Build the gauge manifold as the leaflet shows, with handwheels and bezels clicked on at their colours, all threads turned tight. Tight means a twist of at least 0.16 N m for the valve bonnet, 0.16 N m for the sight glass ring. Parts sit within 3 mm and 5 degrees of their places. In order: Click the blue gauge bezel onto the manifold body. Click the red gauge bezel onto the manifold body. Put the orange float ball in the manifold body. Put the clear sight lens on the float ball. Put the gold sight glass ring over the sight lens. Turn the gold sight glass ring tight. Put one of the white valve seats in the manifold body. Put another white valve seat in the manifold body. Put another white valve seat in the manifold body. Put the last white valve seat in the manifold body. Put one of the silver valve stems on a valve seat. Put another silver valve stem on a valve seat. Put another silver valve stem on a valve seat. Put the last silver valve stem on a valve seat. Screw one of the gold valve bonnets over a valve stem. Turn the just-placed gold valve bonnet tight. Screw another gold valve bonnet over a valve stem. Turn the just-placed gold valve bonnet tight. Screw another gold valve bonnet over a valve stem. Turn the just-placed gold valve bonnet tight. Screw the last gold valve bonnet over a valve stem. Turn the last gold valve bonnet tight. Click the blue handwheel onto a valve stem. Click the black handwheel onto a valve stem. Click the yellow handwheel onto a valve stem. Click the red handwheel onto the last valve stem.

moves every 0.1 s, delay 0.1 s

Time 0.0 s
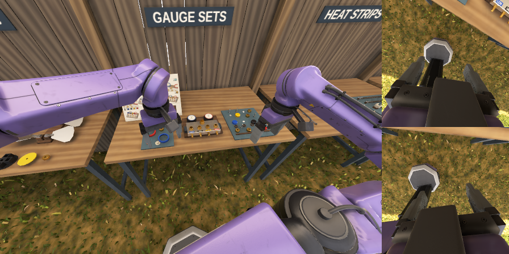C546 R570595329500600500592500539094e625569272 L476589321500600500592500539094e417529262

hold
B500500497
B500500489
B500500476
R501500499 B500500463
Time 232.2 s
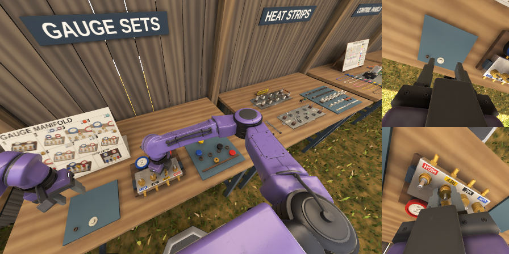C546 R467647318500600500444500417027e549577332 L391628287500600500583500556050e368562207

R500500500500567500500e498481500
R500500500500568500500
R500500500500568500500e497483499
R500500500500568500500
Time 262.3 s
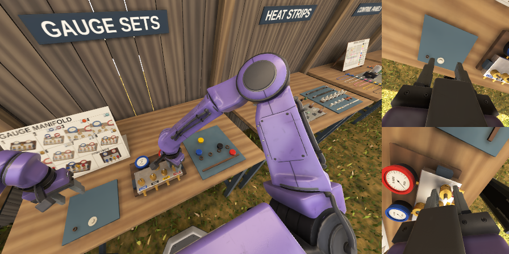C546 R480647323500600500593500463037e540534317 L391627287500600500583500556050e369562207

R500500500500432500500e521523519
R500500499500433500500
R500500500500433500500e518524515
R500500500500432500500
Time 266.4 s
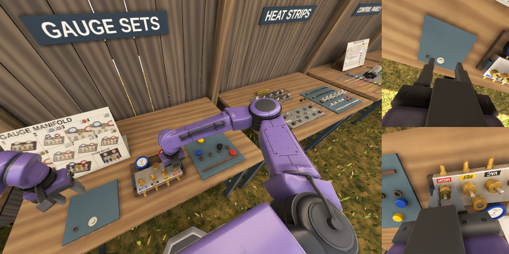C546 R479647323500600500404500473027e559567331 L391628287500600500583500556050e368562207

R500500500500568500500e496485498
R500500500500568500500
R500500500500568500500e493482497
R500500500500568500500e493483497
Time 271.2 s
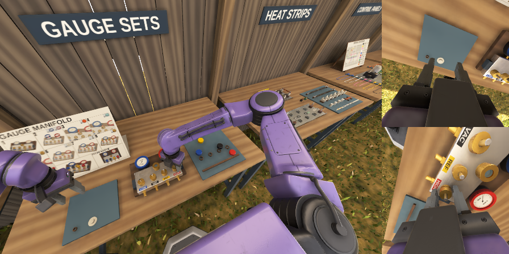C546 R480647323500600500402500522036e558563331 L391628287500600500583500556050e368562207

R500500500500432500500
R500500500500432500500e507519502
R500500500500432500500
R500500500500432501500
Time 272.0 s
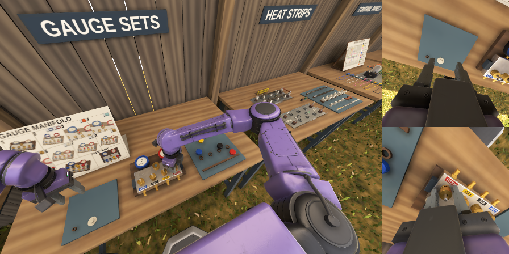C546 R480646323500600500485500401036e561574331 L392627287500600500583500556050e369562207

hold
R501500500500494500500
hold
R500500500
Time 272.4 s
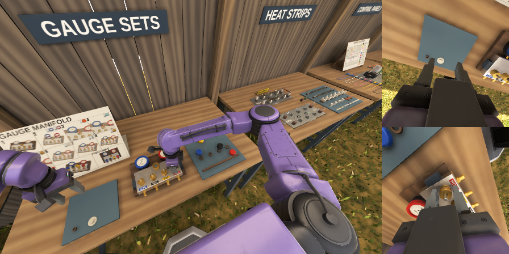C546 R480647323500600500505500400036e562575331 L391627287500600500583500556050e368562207

R500500500500500500464
hold
hold
hold
R500500500500504500500
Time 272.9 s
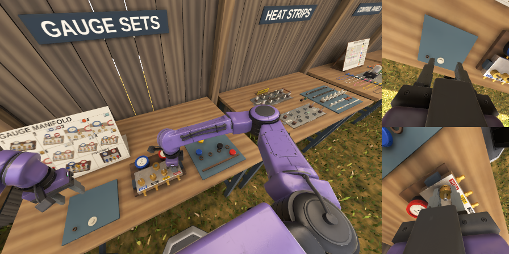C546 R480647323500600500505500400027e562575331 L391627287500600500583500556050e369562207

R500500500500523500500
R500500500500545500500e498491500
R500500500500561500500
R500500500500567500500e497486500
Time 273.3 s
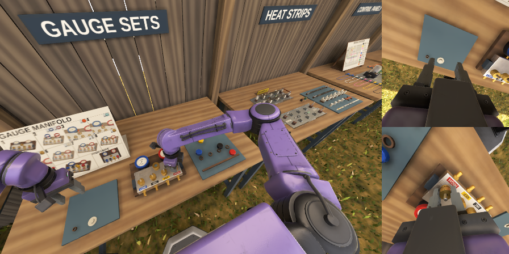C546 R480646323500600500464500407027e561572331 L391627287500600500583500556050e368562207

R500500500500568500500
R500500500500568500500e495485499
R500500500500568500500e496486499
R500500500500568500500
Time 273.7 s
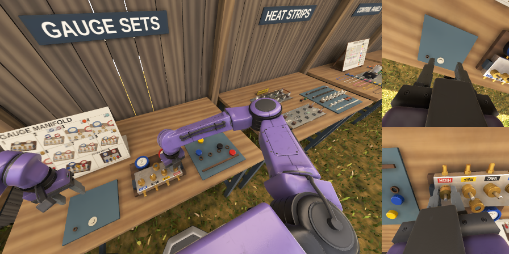C546 R480647323500600500407500463027e560567331 L391627287500600500583500556050e368562207

R500500500500568500500e496486499
R500500500500568500500
R500500500500568500500
R500500500500568500500e494483497
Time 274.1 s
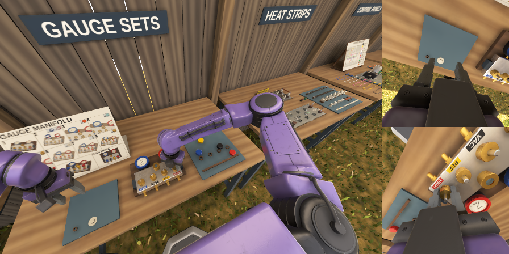C546 R479647323500600500410500544027e558562330 L391628287500600500583500556050e368562207

R500500500500568500500
R500500500500568500500
R500500500500568500500e491481495
R500500500500568500500
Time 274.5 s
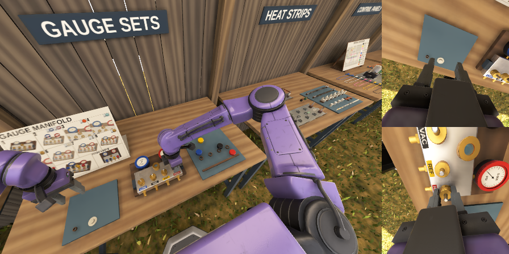C546 R479647323500600500471500596027e555555329 L391628287500600500583500556050e368562207

R500500500500568500500e491482494
R500500500500568500500
R500500500500568500500e488480492
R500500500500568500500
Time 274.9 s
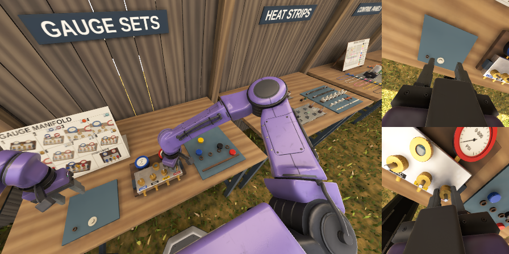C546 R480647323500600500551500586027e551548326 L391627287500600500583500556050e368562207

R500500500500568500500e486479490
R500500500500568500500
R500500500500568500500e484479487
R500500500500568500500
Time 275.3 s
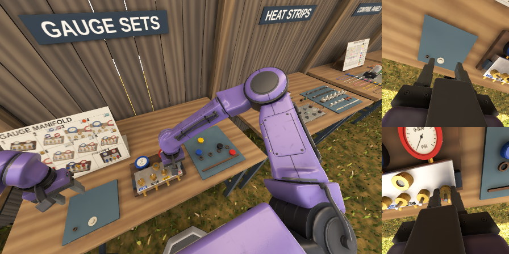C546 R480647323500600500598500521027e545540322 L391628287500600500583500556050e368562207

R500500500500568500500e481479484
R500500500500568500500
R500500500500568500500e478480481
R500500500500564500500
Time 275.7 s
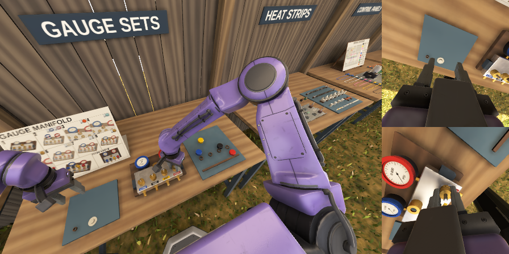C546 R480647323500600500582500442027e538533316 L391628287500600500583500556050e368562207

R500500500500545500500
hold
R500500500500506500500
hold
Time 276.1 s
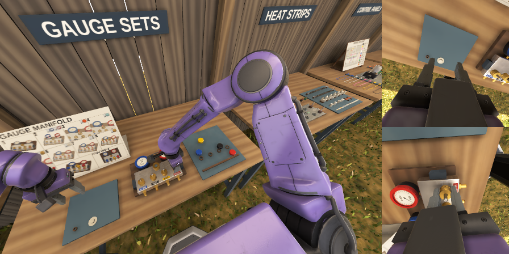C546 R480647323500600500553500415027e534529312 L392628287500600500583500556050e369562207

hold
R500500500500500500510
hold
hold
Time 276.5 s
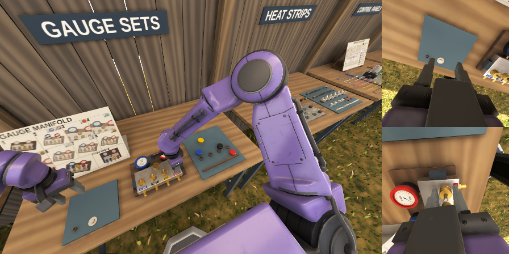C546 R480647323500600500553500415037e534529312 L391628287500600500583500556050e369562207

hold
R500500500500496500500
R500500500500477500500
R500500500500455500500
R501500500500438500500e521517519
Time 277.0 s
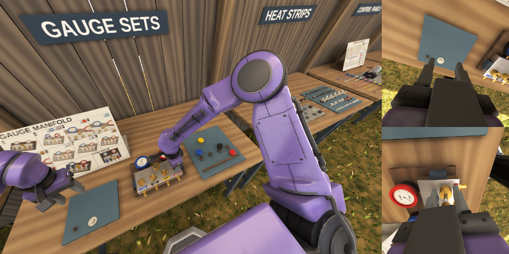C546 R480647323500600500564500423037e536531314 L392628287500600500583500556050e369562207

R501500500500433500500
R501500500500432500500e523523520
R500500500500432500500
R500500500500432500500e520524517
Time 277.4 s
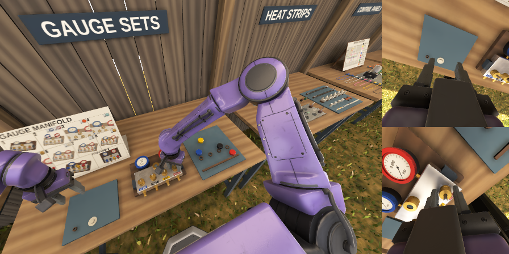C546 R480647323500600500600500493037e544538321 L391628287500600500583500556050e368562207

R500500500500433500500
R500500500500433500500e518524514
R500500500500433500500
R500500500500432500500e515524511
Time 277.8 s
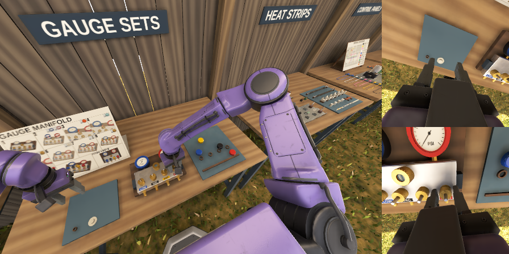C546 R480647323500600500573500568037e550546325 L391628287500600500583500556050e369562207

R500500500500432500500
R500501500500432500500e511522508
R500500500500432500500e511522507
R501500500500432500500
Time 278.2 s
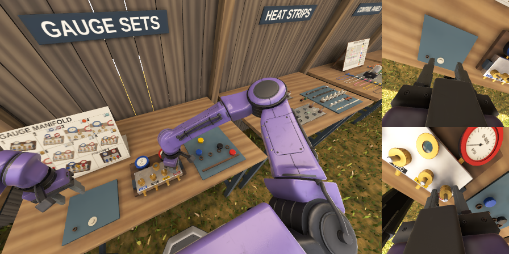C546 R480647323500600500499500600037e554553328 L391628287500600500583500556050e369562207

R500500500500432500500e508519505
R500500500500432500500
R500500500500432500500e507519504
R500500500500432500500
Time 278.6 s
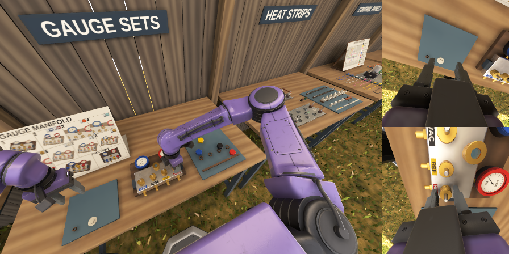C546 R480647323500600500426500567037e557560330 L391627287500600500583500556050e368562207

R500500500500433500500e507519503
R500500500500432500500
R501500500500432500500e506518502
R500500500500432500500
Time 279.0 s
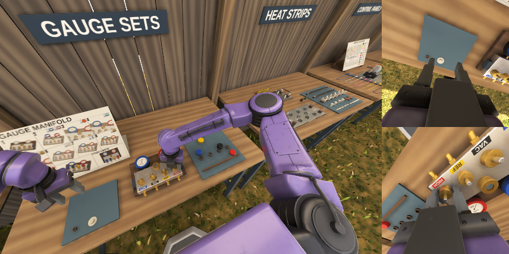C546 R480647323500600500400500491037e559566331 L391627287500600500583500556050e368562207

R500500499500432501500e505518501
R500500500500432501500
R501501500500432500500e507519501
R500500500500432500500
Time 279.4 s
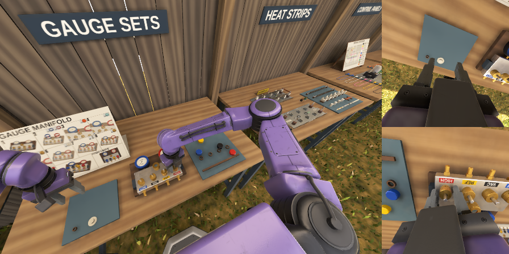C546 R480647323500600500439500421037e561571331 L392627287500600500583500556050e369562207

R500500500500436500500
R500500500500455500500e503509500
R500500500
hold
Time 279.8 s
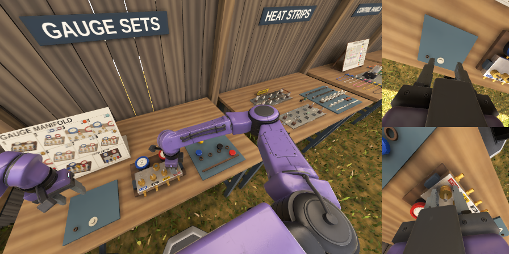C546 R480648323500600500503500400037e562576331 L391628287500600500583500556050e368563207

hold
R500500500500500500500
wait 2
R500500500500500500464
hold
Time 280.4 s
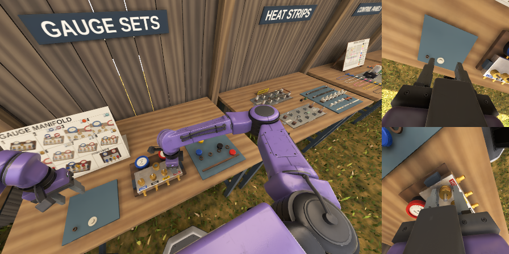C546 R480647323500600500505500400037e561576331 L391627287500600500583500556050e368562207

hold
hold
R500500500500504500500
R500500500500522500500
R500500500500543500500e498491500
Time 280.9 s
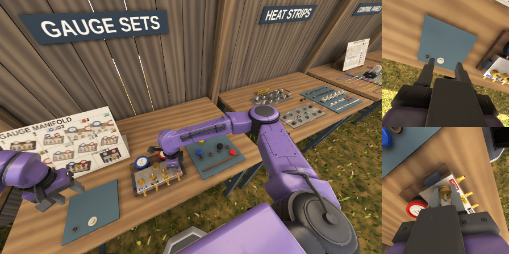C546 R480647323500600500503500400027e561575331 L391627287500600500583500556050e368562207

R500500500500558500500
R500500500500563500500e499489500
R500500500500564500500
R500500500500564500500e498488500
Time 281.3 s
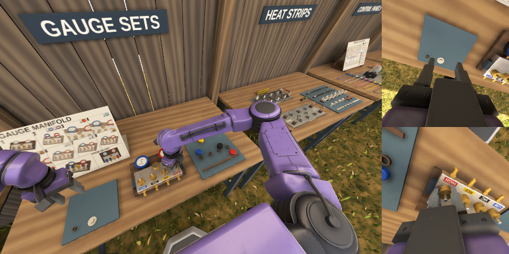C546 R480647323500600500440500420027e561571331 L392627287500600500583500556050e369562207

R500500500500565500500
R500500500500565500500
R500500500500565500500e495484498
R500500500500564500500
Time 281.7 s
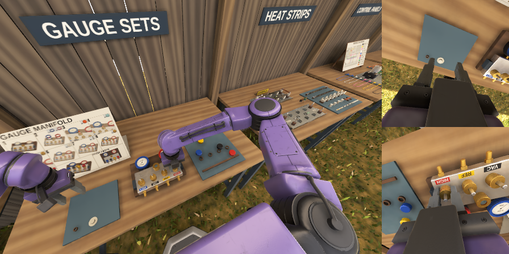C546 R479648323500600500401500486027e559566331 L391629287500600500583500556050e368563207

R500500500500564500500e496487498
R500500500500564500500
R500500500500565500500e493484497
R500500500500565499500
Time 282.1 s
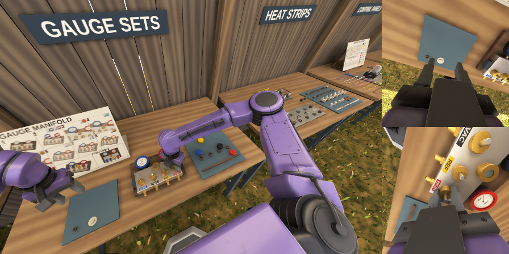C546 R480648323500600500419500559027e557560330 L391628287500600500583500556050e368562207

R500500500500564499500e492483496
R500500500500564500500
R500500500500564500500e492483495
R500500500500565500500
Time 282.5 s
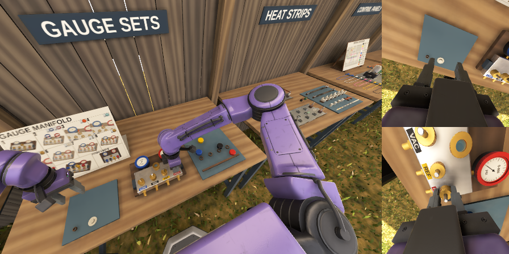C546 R480648323500600500485500599027e554553328 L391628287500600500583500556050e368562207

R500500500500565500500e489481493
R500500500500564500500
R500500500500564500500e488481492
R500500500500564500500
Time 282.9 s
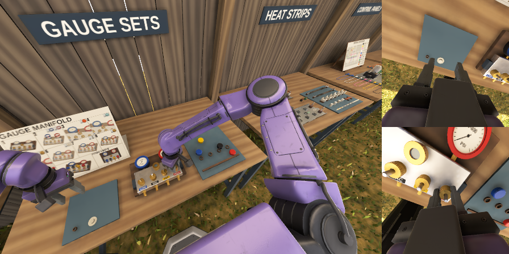C546 R480648323500600500559500581027e549546326 L391628287500600500583500556050e368562207

R500500500500565500500e486480489
R500500500500564500500
R500500500500564500500e484480486
R500500500500562500500
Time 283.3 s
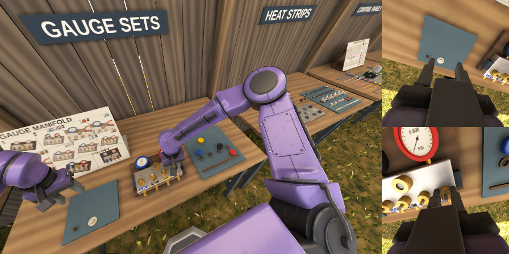C546 R480648323500600500599500516027e544539321 L391628287500600500583500556050e368562207

R500500500500551500500
R500500500500537500500e489488490
R500500500500527500500
R500500500500523500500
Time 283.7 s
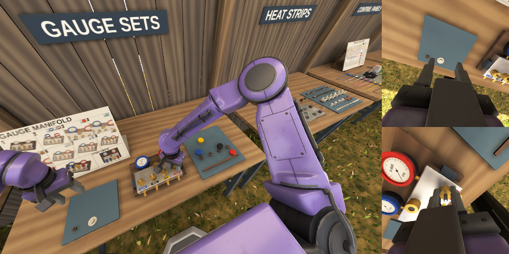C546 R480648323500600500591500459027e540534317 L392627287500600500583500556050e369562207

R500500501500523500500
R500499500500523500500e493494494
R500499500500524500500
R500499500500522500500
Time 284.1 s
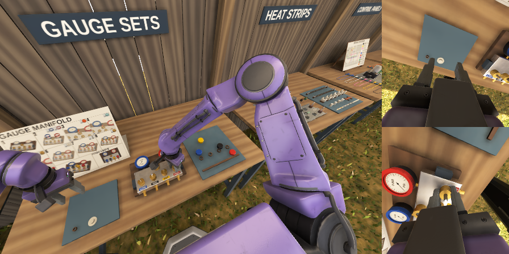C546 R480648323500600500577500437027e537532315 L391628287500600500583500556050e368562207

R500499500500515500500
R500500500500508500500
hold
hold
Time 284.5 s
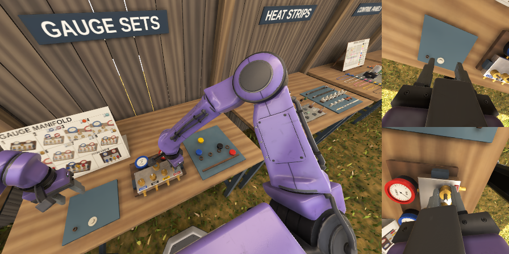C546 R480648323500600500566500425027e536531314 L392628287500600500583500556050e369562207

R500500500500501500519
hold
hold
hold
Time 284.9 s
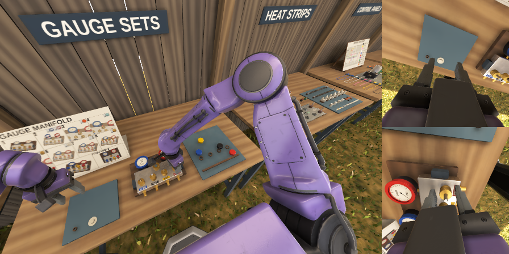C546 R480648323500600500565500424046e535531314 L391628287500600500583500556050e369562207

R501498500
R501489500
R501477501500499500500
R502467502500495500500e521488495
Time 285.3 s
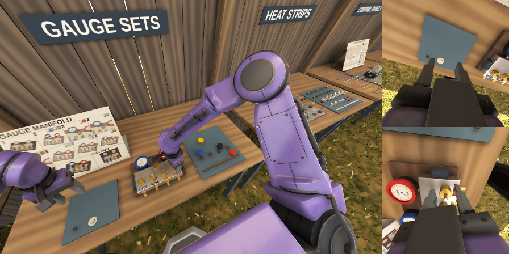C546 R480645323500600500565500424046e537529313 L392628287500600500583500556050e369562207

R506463505500490500500e528489497
R513468512500485500500e534495502
R521475520500481500500e537500505
R526485526500479500500e538506508
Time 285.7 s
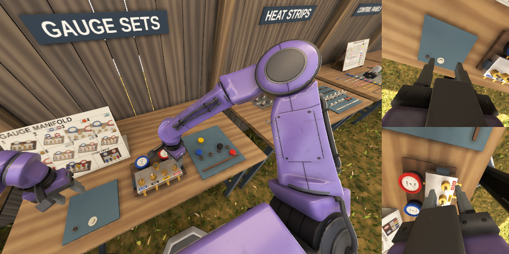C546 R483633327500600500576500435046e548526313 L392628287500600500583500556050e369562207

R529491528500479500500e537510509
R529496529500479500500e535513509
R530498529500479499500e533514508
R530501529500478499500e531516508
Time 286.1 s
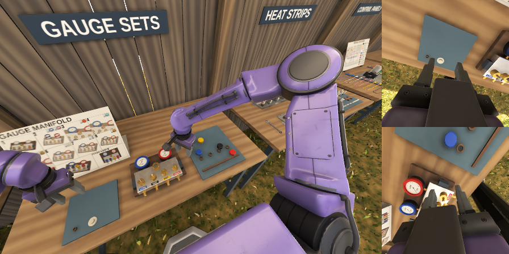C546 R494630337499600500590500457046e561530316 L391627287500600500583500556050e368562207

R530504528500479499500e530517507
R528509528500479500500
R527515527500479500500
R524522524500478500500
